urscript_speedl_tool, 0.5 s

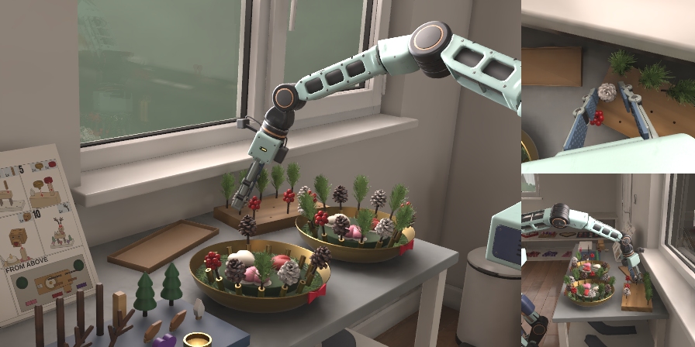R -18 524 1582, -36 93 7, 21 0 98, 46. Base. Camera 596, 2 28 96, 100 -6 0

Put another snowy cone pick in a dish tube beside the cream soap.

speedl(in_tool([0.000, 0.000, 0.000, 0.00, 0.00, 0.00]), a=5)
rq_move(198)
set_base([0.000, 0.000, 0.000])
